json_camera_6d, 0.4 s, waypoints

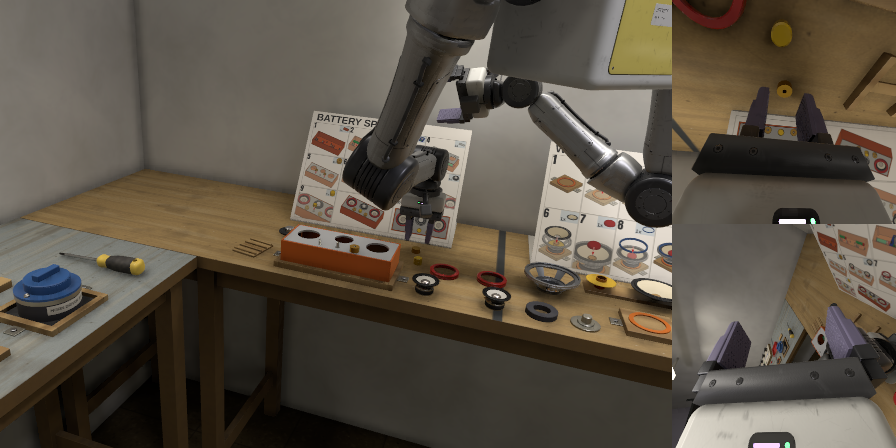R 224 -277 1157, -88 -3 47, 34 66 68, 94. L 194 24 1248, -7 93 37, -95 -18 25, 36. Base. Camera 519, 7 -93 -37
{"right": {"position": [0.224, -0.277, 1.157], "rotation": [0.324, -0.755, 0.570, 0.336, 0.655, 0.677], "gripper": 0.094}, "left": {"position": [0.194, 0.024, 1.248], "rotation": [-0.301, 0.332, -0.894, -0.951, -0.178, 0.254], "gripper": 0.036}, "base": [0.000, 0.000, 0.000]}

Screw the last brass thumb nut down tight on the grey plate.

{"right": {"position": [0.224, -0.277, 1.157], "rotation": [0.324, -0.755, 0.570, 0.336, 0.655, 0.677], "gripper": 0.094}, "left": {"position": [0.191, 0.055, 1.261], "rotation": [-0.306, 0.332, -0.892, -0.949, -0.181, 0.259], "gripper": 0.036}, "base": [0.000, 0.000, 0.000]}
